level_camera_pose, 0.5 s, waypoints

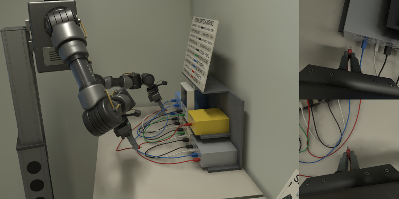R -89 602 1286, 42 91 5, 11 0 -99, 10. L 52 631 1851, 42 91 5, 12 0 -99, 10. Base. Camera 1486, -1 29 96, 100 5 0
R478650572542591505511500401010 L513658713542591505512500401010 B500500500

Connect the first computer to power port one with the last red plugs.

R477650571542591505511500401000 L518660713542590505511500401000
